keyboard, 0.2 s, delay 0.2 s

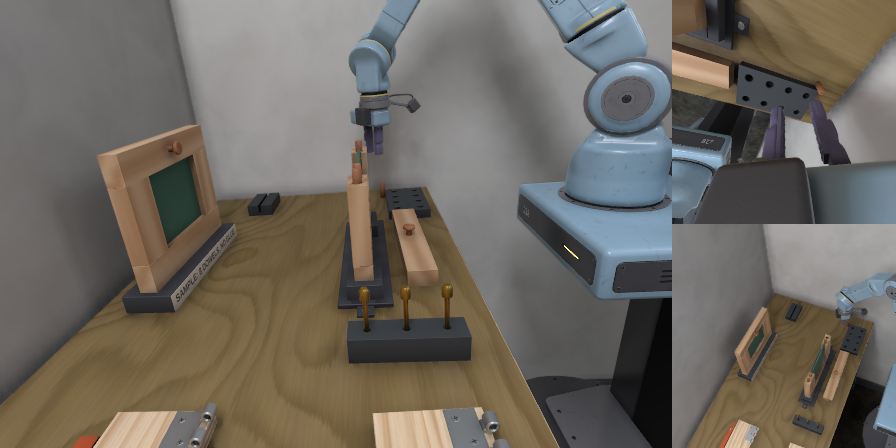R 78 182 896, 0 100 0, -47 0 88, 26. Base. Camera 328, -3 37 93, 100 9 0

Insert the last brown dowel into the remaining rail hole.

> d7 f25 w25 q4
